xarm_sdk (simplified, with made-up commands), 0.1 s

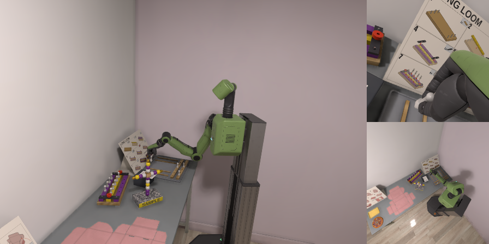R 526 -306 150, 5 -4 -100, 87 -49 6, 0, tips 15 37 124, 17 57 125, 7 45 63, -11 43 56. Base. Camera 461 1314 895, -10 -96 -26, -99 9 6
arm.set_servo_cartesian([525.5, -305.8, 150.0, 176.6, 0.7, 60.3])
arm.set_gripper_position(0)
arm.move_thumb(15.4, 37.0, 124.0)
arm.move_index(16.5, 56.5, 124.9)
arm.move_middle(6.6, 44.9, 62.5)
arm.move_ring(-10.7, 43.0, 55.6)
base.move(0.0, 0.0, 0.0)

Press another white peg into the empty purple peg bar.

arm.set_servo_cartesian([578.7, -280.0, 154.9, 179.2, 1.4, 67.4])
arm.move_thumb(16.3, 46.8, 121.0)
arm.move_index(18.0, 45.9, 120.7)
arm.move_middle(6.6, 45.0, 62.5)
arm.move_ring(-10.8, 43.0, 55.5)
